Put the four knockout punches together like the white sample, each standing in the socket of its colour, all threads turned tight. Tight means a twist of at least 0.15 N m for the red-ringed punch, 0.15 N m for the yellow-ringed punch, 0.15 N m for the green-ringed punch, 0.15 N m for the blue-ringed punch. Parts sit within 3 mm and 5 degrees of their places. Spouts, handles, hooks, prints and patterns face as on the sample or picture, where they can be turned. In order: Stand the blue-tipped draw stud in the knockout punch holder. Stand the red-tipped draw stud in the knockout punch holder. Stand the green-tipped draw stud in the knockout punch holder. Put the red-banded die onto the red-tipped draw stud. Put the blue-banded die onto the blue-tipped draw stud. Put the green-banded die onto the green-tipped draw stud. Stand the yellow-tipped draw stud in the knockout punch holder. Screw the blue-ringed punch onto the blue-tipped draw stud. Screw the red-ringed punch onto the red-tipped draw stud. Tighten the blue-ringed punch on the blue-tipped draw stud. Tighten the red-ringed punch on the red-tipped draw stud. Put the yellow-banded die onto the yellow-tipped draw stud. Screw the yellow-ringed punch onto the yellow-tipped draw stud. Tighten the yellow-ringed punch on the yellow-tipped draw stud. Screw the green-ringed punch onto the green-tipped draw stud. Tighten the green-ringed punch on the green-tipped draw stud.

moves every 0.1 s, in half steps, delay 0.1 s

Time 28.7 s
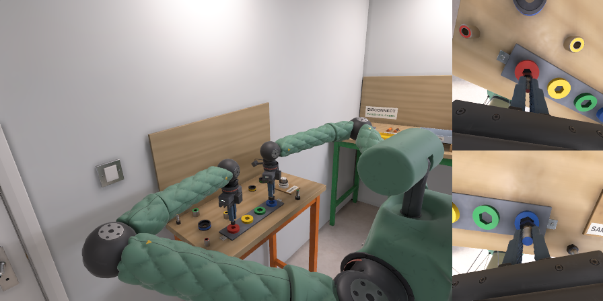C520 R540656515500600500543500590017e659596556 L494656471500600500551500586008e429595363

hold
hold
hold
R501504498 L501506498
R501512498 L500514500
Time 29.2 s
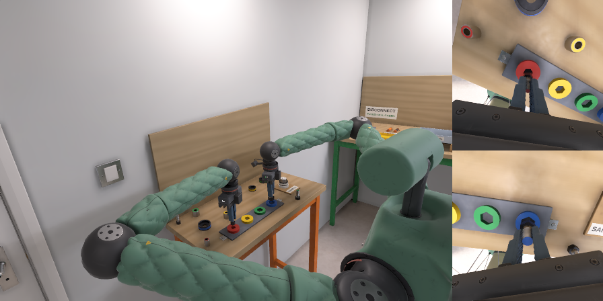C520 R540656515500600500543500590017e659595556 L493656471500600500551500586008e429595363

R501518498 L500520500
R501522498 L501522498
R502520497 L502522497
R501512496 L501514498
R500504497 L500506497
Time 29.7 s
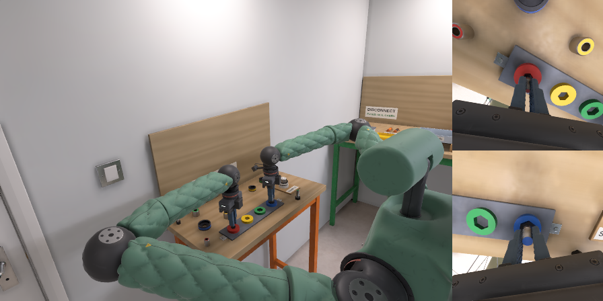C520 R540662515500600500543500590017e659598556 L494662471500600500551500586008e429598363

hold
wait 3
R501496498
L502498501
hold
hold
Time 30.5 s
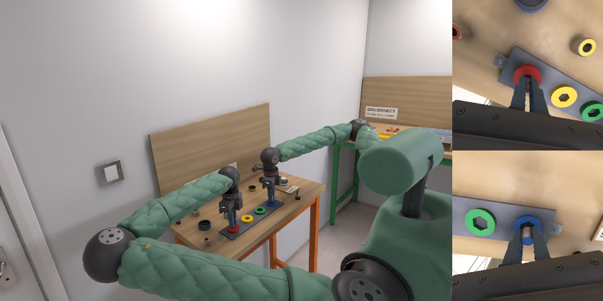C520 R540663515500600500543500590017e659598557 L494663471500600500551500586008e428599364

hold
R501498498500500500514 L501498498500500500514
hold
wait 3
R500496497
R500490497500502500500 L501490498502500501500
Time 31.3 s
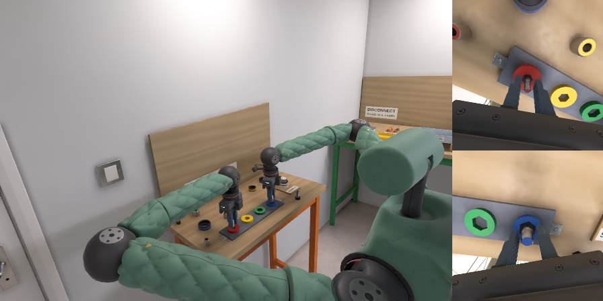C520 R540663515500600500543500590031e659598557 L494663471500600500551500586022e428599364

R500480497500506500500 L501480498500502503500e502490504
R502458497502512501500 L500460500502506504500e506480505
R506434499502516501500e502470491 L499438504504508505500e508474503
R525424506500518500500 L500426520504508505528e511472518
R556432515500520500500 L502426547504508505500e516470545
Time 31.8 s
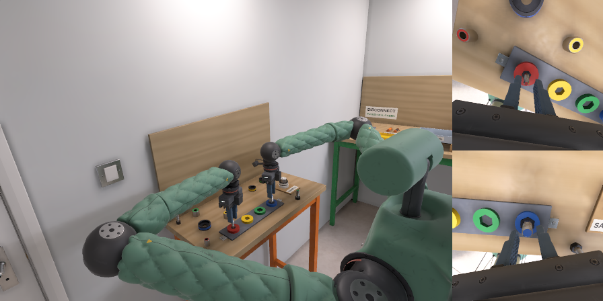C520 R540655515500600500551500586031e660594555 L493655472498600501554500584022e430594363

R584460525500520500500 L507446578504508505500e520480573
R597498531500518500500 L508476596504508505500e524488588
R599522532498518499500 L506500602504508505500
R596530529498520499500 L504510604504508505500
R577530521501518498500 L504518601504508505500
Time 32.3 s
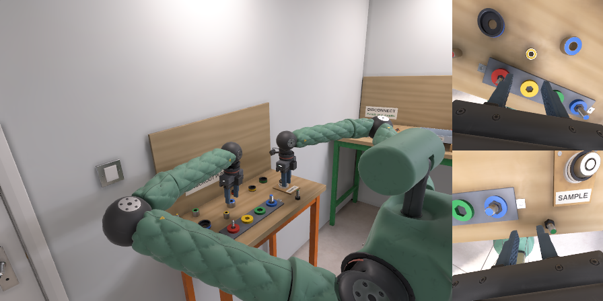C520 R562648522500600500565500576031e684597552 L494645493493600505560500580050e436588381

R550524510501514498500 L502522600506510505500
R523514502501508498500 L502524597506510505500e532518587
L502526600506508505500
L504526598506508505500
L504526598506508505500
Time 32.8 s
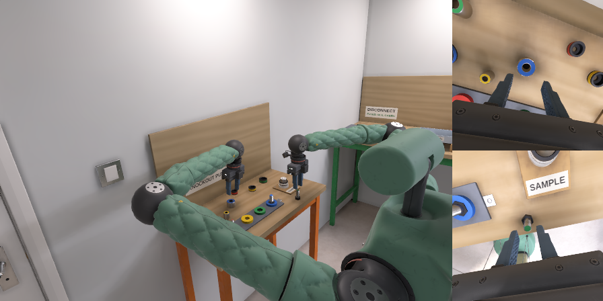C520 R574654525500600500573500568031e697604549 L495651522490599509566500575050e444591404

L505528599506508505500
L506528592506508505500
L503526575506508505500
L502522547505506504500
L499512522503504502500
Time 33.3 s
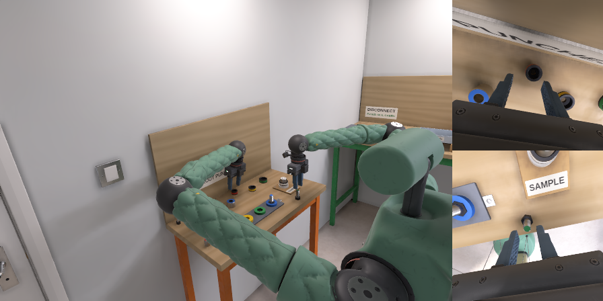C520 R574654526500600500573500568031e697604549 L497659548487598514572500569050e454597423

L498502506
hold
hold
R500510500e496502502 L501508496
R500524500e498506503 L500518493e503512510
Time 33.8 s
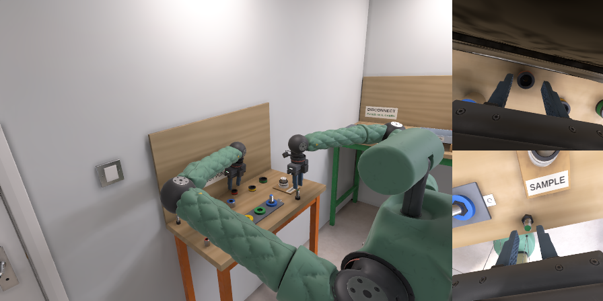C520 R574654525500600500573499568031e697604549 L497661551486598515573500568050e455599426

R500536497 L499526494
R500540497 L499526494
R500534497 L501524496
R500520497 L500514497
R501508496 L500504497
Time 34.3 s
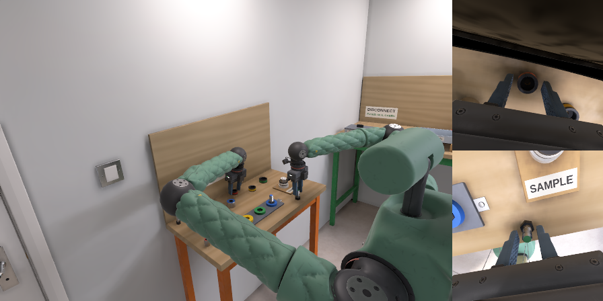C520 R574664526500600500573499568031e697607550 L497668550486598515573500568050e455601426

hold
hold
R500496497500500500469 L500498497500500500460
L500498497500500500460
L500496497500500500460
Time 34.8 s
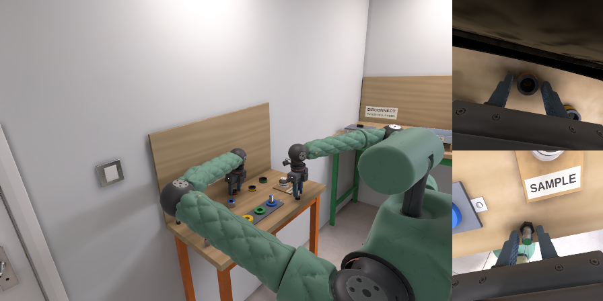C520 R574665526500600500573500568031e697607550 L497669550486598515573500568050e454602426

hold
hold
hold
L500498497500500500467
hold
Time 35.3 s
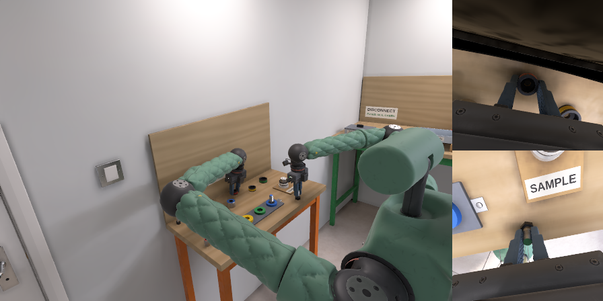C520 R574665526500600500573500568014e697607550 L497669550486598515573500568033e454602426

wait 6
L500496497
L500486497
L500472493
L500458470
L498450443
L497454418
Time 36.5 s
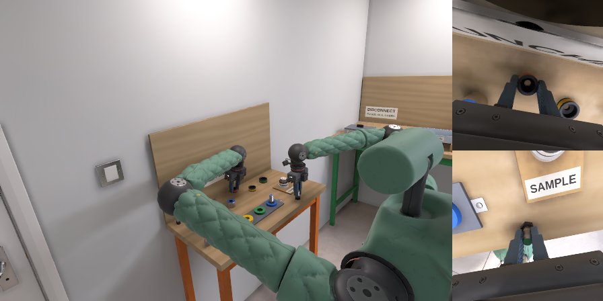C520 R574665526500600500573500568014e697607550 L496663546486598515573500568033e453599424

L495462401
L495470391
L496476389e464486425
L498478390e467486425
L496478389e468492423
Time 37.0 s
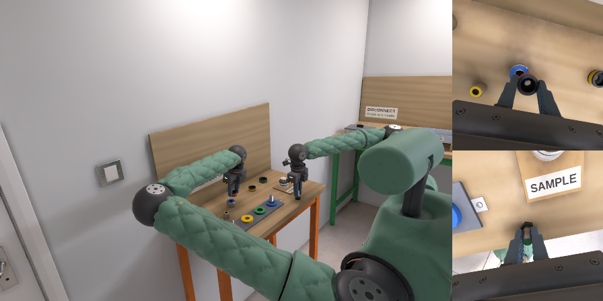C520 R574665525500600500573500568014e697607550 L495655519486598516573500568033e443593403

L496480389e469494419
L494482388
L495482391
L496484392
L496488392
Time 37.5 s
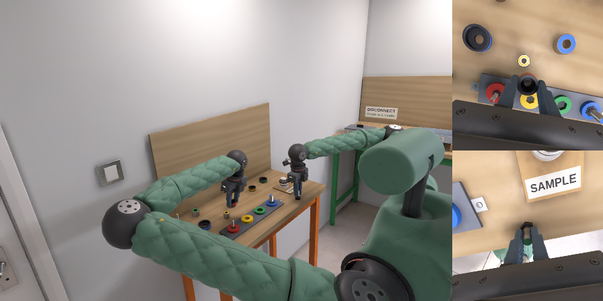C520 R574665526500600500573500568014e697607550 L494650490486598515573500568033e434590378

L496494399e481508418
L497506430
L498514463
L500512487
L501502496
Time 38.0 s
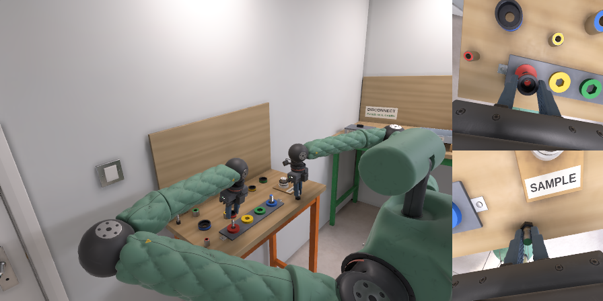C520 R574665526500600500573500568014e697608550 L493652472486598515573500568033e430591360

hold
hold
hold
hold
L500504497
L500512497
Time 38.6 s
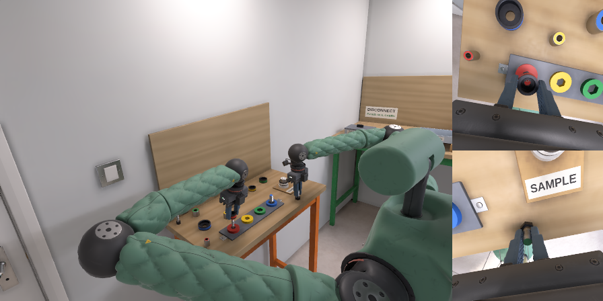C520 R574665526500600500573500568014e697608550 L493652471486598515573500568033e430592359

L501520496
L501526496
L500532497
L500536497e496520509
L500532497e495516506
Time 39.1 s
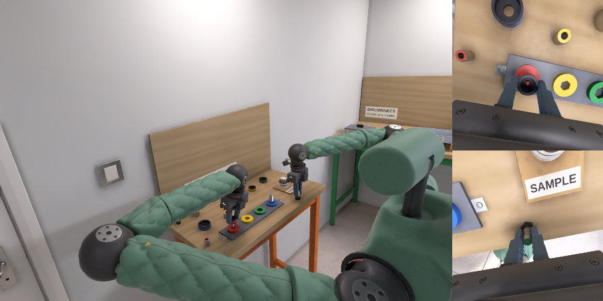C520 R574665526500600500573500568014e697608550 L493659471486598515573500568033e429595360

L500520497
hold
hold
hold
L500498497500500500513
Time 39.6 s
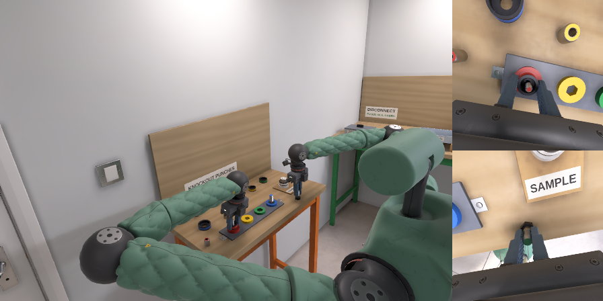C520 R574665526500600500573500568014e697608550 L493664471486598515573500568033e429597361

hold
hold
hold
R500490497 L501492498
R500480497500502500500 L501482498500500497500
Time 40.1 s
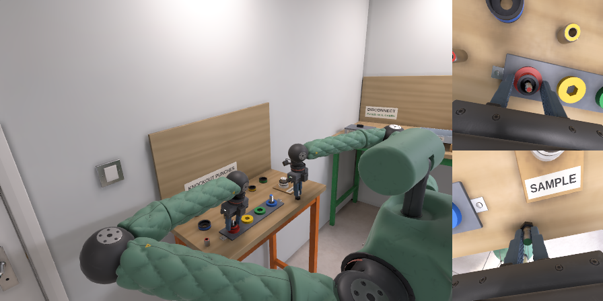C520 R574665526500600500573500568014e697608550 L493664471486598515573500568046e429597361

R495460496500504500500e489482502 L498464496496500495500
R489438492500504500500e479470502 L492442497492500494500
R467430480500504500500e454462508 L472442507492500494525
R441440465500504500500e421456515 L441466518493500492500
R417454455500504500500e396452519 L417492527492500491500
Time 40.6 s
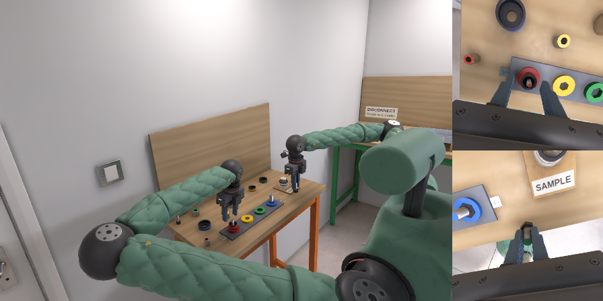C520 R569652523500600500575500566014e694602550 L489653473490599510573501568046e429594359

R408470453500504500500e390456517 L411514528492500491500
R409482451500504500500e388462513 L415526526492500494500
R410486450502506501500e386468509 L421528525494500495500
R411490448e384472505 L440524520495500494500
R407496447499504502500e382478501 L462520511495500496500
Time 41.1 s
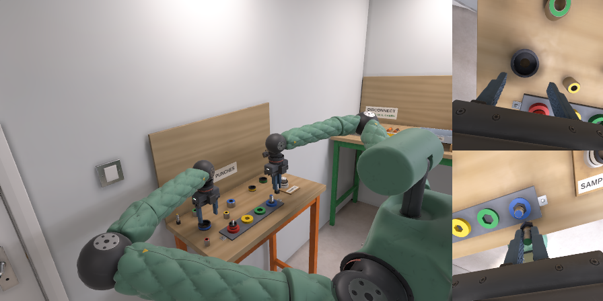C520 R544646510501600501578499562014e665589553 L466659481498600502573500568071e428599359

R415510453499506502500e390492500 L482514504498500499500
R429532461e403504499
R450542473502504501500
R480538487
R497526498499502502500 L504496501
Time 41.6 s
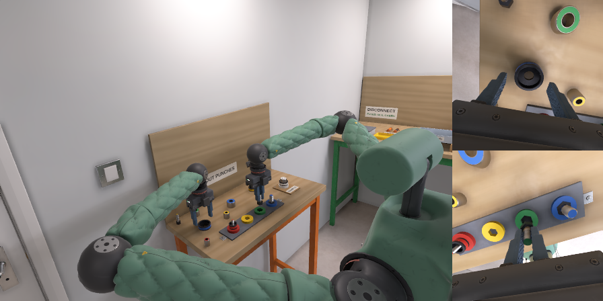C520 R524654500501600501581499559014e639585553 L462662482500600500573500568071e427602360

R504510501
hold
R503496500
hold
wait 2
R504498501
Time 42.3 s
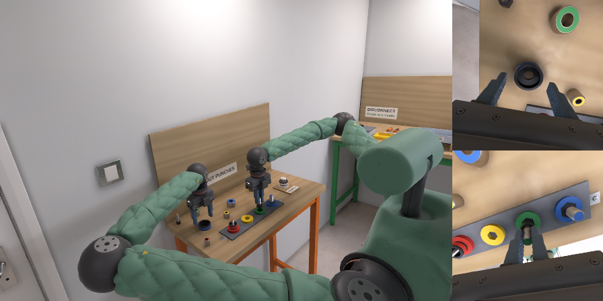C520 R524656500500600500581500559014e638587553 L462662482500600500573500568071e427602360

L504496501
hold
R503496500
L501498498
hold
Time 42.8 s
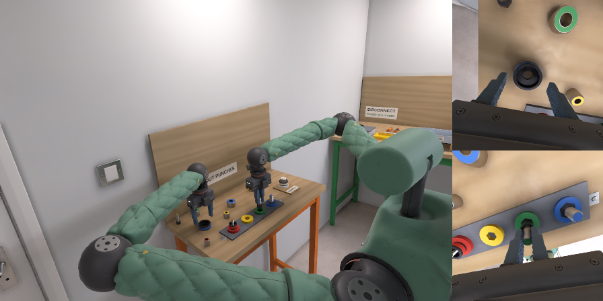C520 R525656501500600500581500559014e638588553 L462661482500600500573500568071e427602360

R501504498 L501506498
R501512498 L503516500
R501520498 L503526500
R501522498 L503530500
R501518498 L501526498
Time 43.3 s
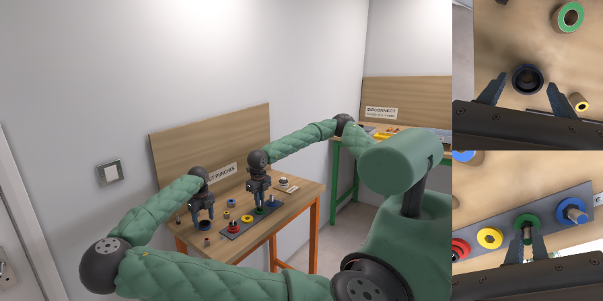C520 R524660500500600500581500559014e638589554 L462666482500600500573500568071e427604361

R503512500e493508502 L501516498
R503504500 L501504498
hold
hold
R501498498 L503498500500500500460
L503498500500500500460
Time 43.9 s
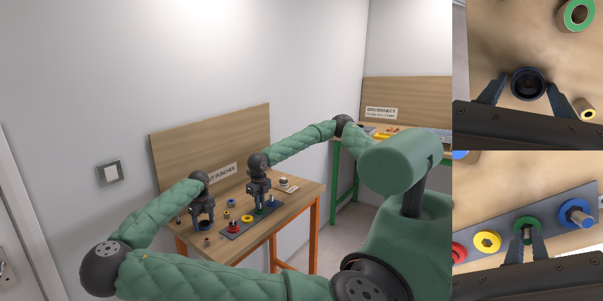C520 R525663500500600500581500559014e637590554 L462670482500600500573500568071e427606361

L503496500500500500460
L501496498500500500460
L501496498500500500490
L503496500500500500490
L503496500500500500490
hold
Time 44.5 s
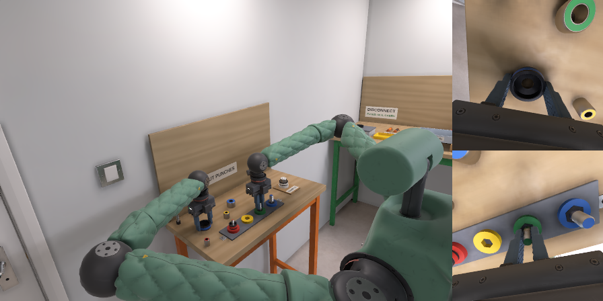C520 R524663500500600500581500559014e637590554 L462670482500600500573500568055e426606361

hold
hold
hold
R503498500500500500514
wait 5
R501490498
R501480498
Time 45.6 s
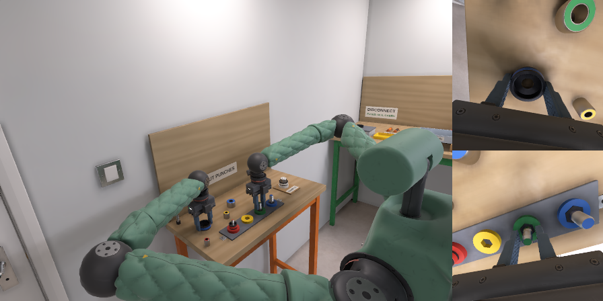C520 R525663500500600500581500559028e637590554 L462670482500600500573500568055e426606361

R503460500500498500500 L501490498
R503436502500496500500 L503480500
R506426522502496501534e515478494 L512464504e507484518
R511428551500496500500e528484496 L530448510
R518448576500496500500e538504503 L554444521
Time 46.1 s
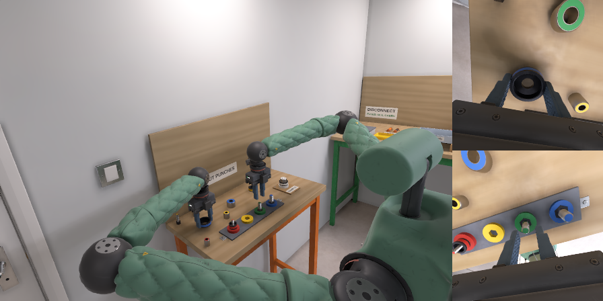C520 R525649504500600500579500561028e640586553 L464665483500600500573500568055e427604361

R519476594e538522509 L576454532
R522500604500498500500e537530510 L590468537
R522512604500496500500e533532510 L593474540
R520516600e527534510 L592476537
R518520599503496500500e523534510 L593478536
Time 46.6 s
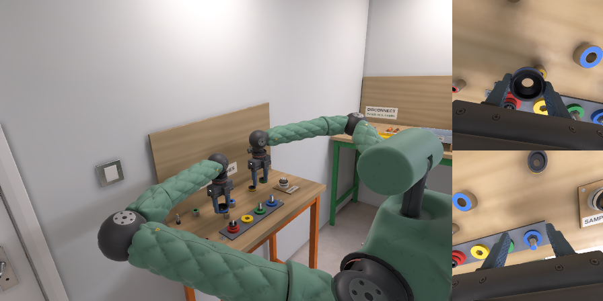C520 R530646531500600499577500563062e653589554 L485656492500600500573500568055e432596376

R520522600e518532509 L595480537
R518524596500496500500e514532508 L593484536
R518524596500496500500e510528507 L593484536
R518528596502496501500 L593486536
R517528593 L591484536
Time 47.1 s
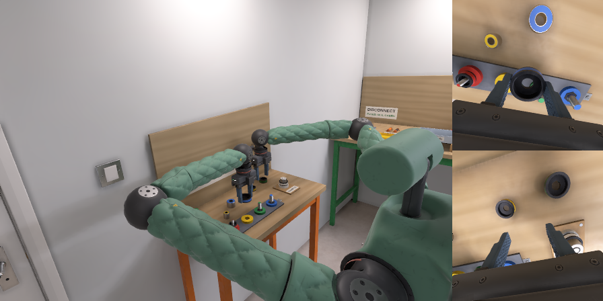C520 R535654559500600499575500566062e661597556 L512652503500600500573500568055e440590396

R517528590503496500500 L593486535e547492581
R513524572 L592490534e550492580
R509518544 L587494533e549498577
R503508520 L568500526e540506563
R499502504500498500500 L540510513
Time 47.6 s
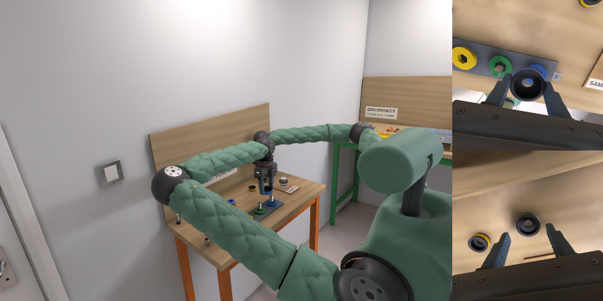C520 R539661579500600500573500568062e664602557 L537650513500600500573500568055e453586416

L518512503
hold
hold
hold
L501496498
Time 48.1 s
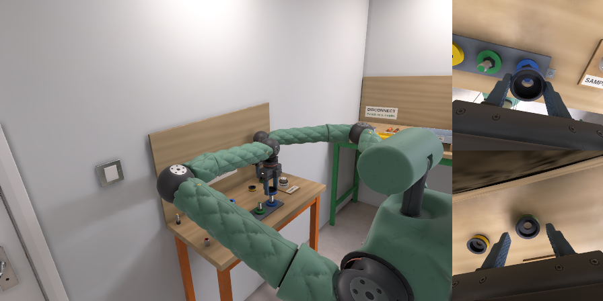C520 R539661579500600500573500568062e664603557 L540652515500600500573500568055e456586421

hold
hold
R498496496 L496496495
hold
R499494494
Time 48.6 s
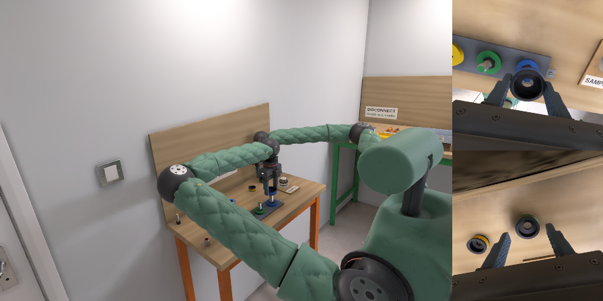C520 R539661579500600500573500568062e664603557 L540653515500600500573500568055e456587421

hold
R500496497
R500498497 L501498496
R500506497 L501502496
R501516498 L502510497
R501526498 L501518498
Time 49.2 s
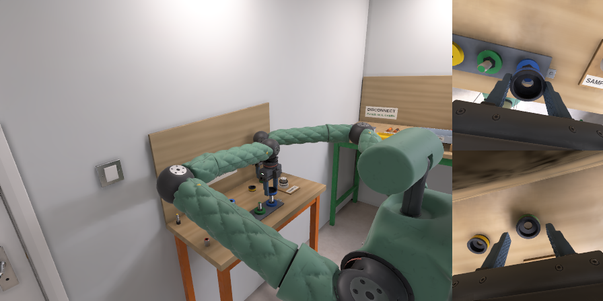C520 R539662579500600500573500568062e663603557 L540653515500600500573500568055e456587421

R501530498 L501526498
R501524498 L500532497
R501514496502500501460 L501536496
R501504496502500501460 L501528496
R500500497500500500460 L501520496e503518512
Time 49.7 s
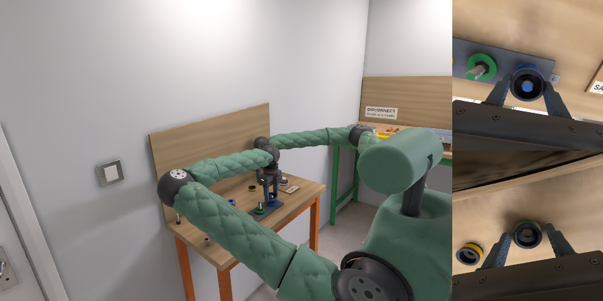C520 R539669579500600500573500568062e664606558 L540662515500600500573500568055e455591422

R500498497500500500460e484500501 L500508497e502506507
R500496497500500500490 Le504508508
R500496497500500500490
R500496497500500500490
hold
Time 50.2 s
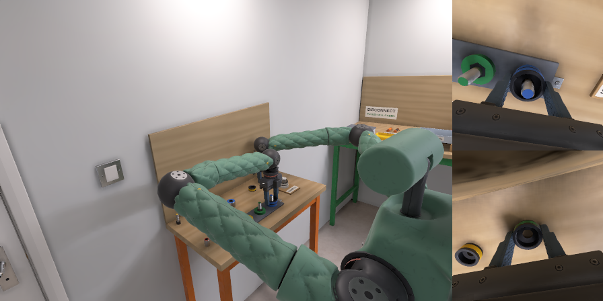C520 R539670579500600500573500568045e664606558 L540665515500600500573500568055e455592423

hold
L500496497500500500512
hold
hold
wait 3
L500492497
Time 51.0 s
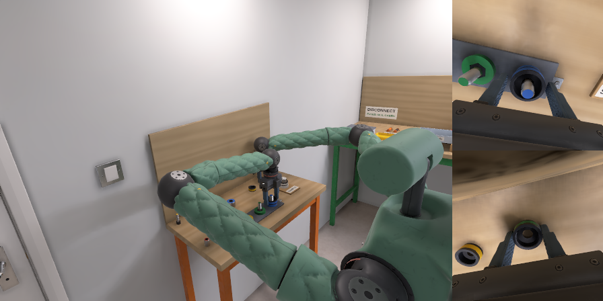C520 R539670579500600500573500568045e664606558 L540665515500600500573500568067e455592423

L500480497
L497460498
L491438496
R499492494 L468430489500500500461
R498484489 L436436482
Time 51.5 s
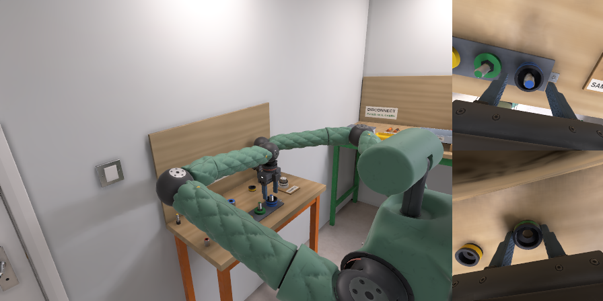C520 R539670579500600500573500568045e664606558 L538655514500600500573500568067e455589421

R494474471 L410452477502500501500e465494443
R489468444 L396472474e462502441
R487466420 L394484475504498505500e462510441
R484468405 L391492475505498506500e463516442
R482470398 L392496476505500506500e465518441
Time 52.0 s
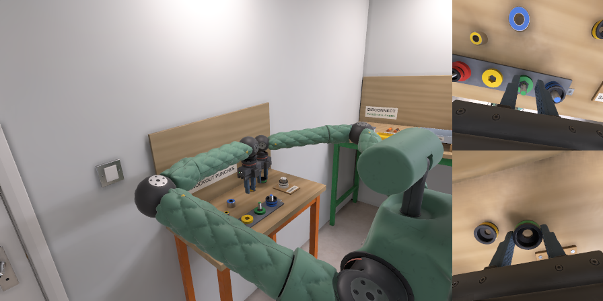C520 R536663565500600500573500568045e663602557 L513647509498600502573500568028e445586404

R480470397 L394500478507500508500e466520442
R481472396 L394502478507500508500e469522442
R482472394 L394504475508500506500e471524443
R482472394 L394504475508500506500e473524442
R482472394 L392504476507500508500e475524446
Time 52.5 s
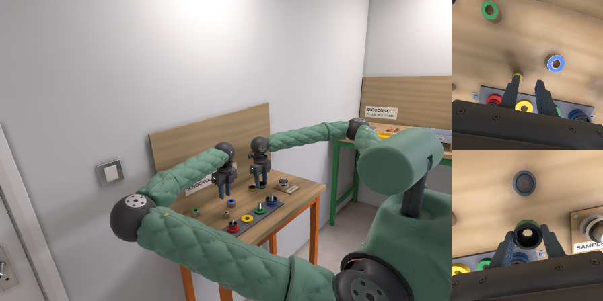C520 R531656538500600501573500568045e657596556 L483648503493599508573500568028e436590385

R482474394 L391506475507500508500e479526449
R482474398 L395506476507500508500e480526450
R481478396 L392506476507500508500e482528451
R482482398 L392506476507500508500e484526455
R486492419 L397508477508500506500e486528459
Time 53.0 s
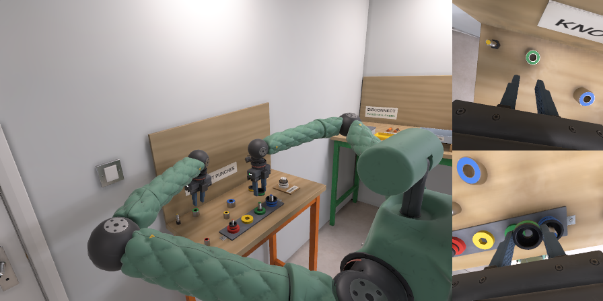C520 R526651510500600501573500568045e646589554 L454650497486598515573500568028e430595368

R492506451 L401510478508500506500e488528463
R498512476 L418512483505500506500e490524473
L450508490504500505500
L476504495502500504500
hold
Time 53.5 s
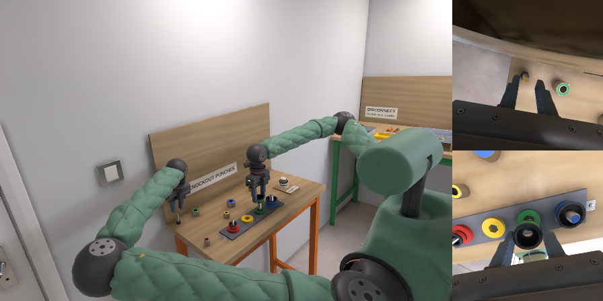C520 R524652500500600500573500568045e638586553 L432653492482596520573500568028e427600356

hold
L503496500
hold
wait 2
R506498502 L506496502
hold
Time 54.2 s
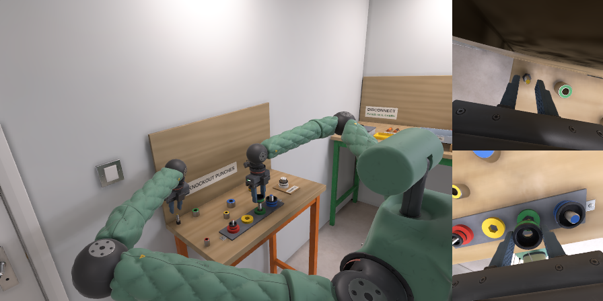C520 R524652500500600500573500569045e638587553 L431654492481596520573500568028e427600355

hold
hold
R501502498 L503508500
R501510498 L503522500
R501520498 L503536500
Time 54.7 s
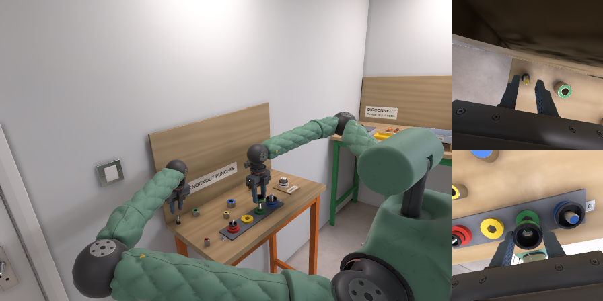C520 R525653500500600500573500568045e639587553 L432655493481596520573500568028e427601356

R503526500 L503540500
R503532500 L501532498
R503536500 L501520498502500501472
R503528500e488516503 L503508500
R503518500
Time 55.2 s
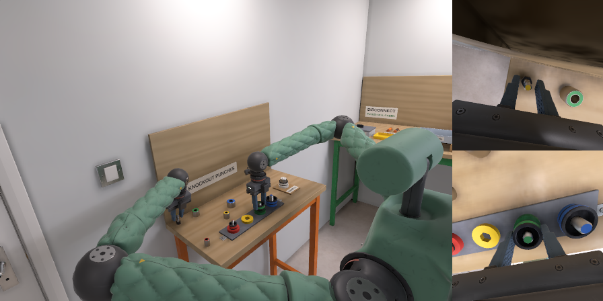C520 R524663500500600500573500568045e638592555 L432664493481596520573500568028e426605356

R501508498
hold
R503496500
hold
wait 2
R501496498500500500513
